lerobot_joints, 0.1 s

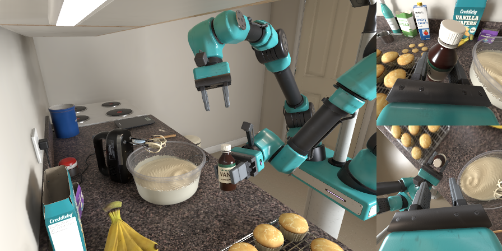R joints -31 45 53 5 76 150, 690 77 310, 5 45 -89, 87 -46 -19, 43. L joints -7 38 122 -152 72 -40, 701 155 141, 94 31 -12, 28 -94 -19, 44. Camera 991 590 467, -36 -87 -35, -92 39 -2
{"right_j1.pos": -31.3, "right_j2.pos": 45.0, "right_j3.pos": 52.8, "right_j4.pos": 4.6, "right_j5.pos": 76.4, "right_j6.pos": 150.2, "right_grip.pos": 46, "left_j1.pos": -7.4, "left_j2.pos": 37.7, "left_j3.pos": 122.1, "left_j4.pos": -151.8, "left_j5.pos": 71.6, "left_j6.pos": -39.6, "left_grip.pos": 47}

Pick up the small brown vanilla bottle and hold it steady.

{"right_j1.pos": -31.4, "right_j2.pos": 45.6, "right_j3.pos": 54.9, "right_j4.pos": 4.6, "right_j5.pos": 73.7, "right_j6.pos": 150.1, "right_grip.pos": 46, "left_j1.pos": -7.9, "left_j2.pos": 36.6, "left_j3.pos": 123.0, "left_j4.pos": -153.0, "left_j5.pos": 74.1, "left_j6.pos": -48.4, "left_grip.pos": 36}
